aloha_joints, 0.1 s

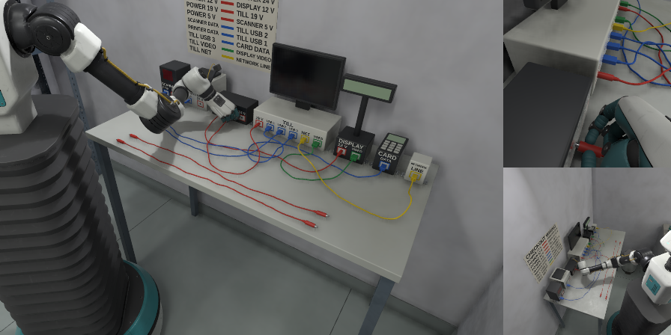R joints 5 39 77 -1 -86 140, 368 -629 20, 41 -24 -88, -69 -72 -12, 0, tips 15 39 105, 19 60 108, 7 45 63, -10 43 56, -22 42 51. Torso joints 433. Base. Camera -897 -516 695, 80 -13 -59, -14 -99 3
[0.082, 0.674, 1.351, -0.012, -1.497, 2.446, 0.00, 0.015, 0.039, 0.105, 0.019, 0.060, 0.108, 0.007, 0.045, 0.063, -0.010, 0.043, 0.056, -0.022, 0.042, 0.051, 0.433, 0.000, 0.000, 0.000]

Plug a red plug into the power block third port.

[0.099, 0.678, 1.339, -0.010, -1.496, 2.435, 0.00, 0.020, 0.054, 0.096, 0.022, 0.043, 0.097, 0.007, 0.045, 0.062, -0.010, 0.043, 0.056, -0.022, 0.042, 0.051, 0.433, 0.000, 0.000, 0.000]
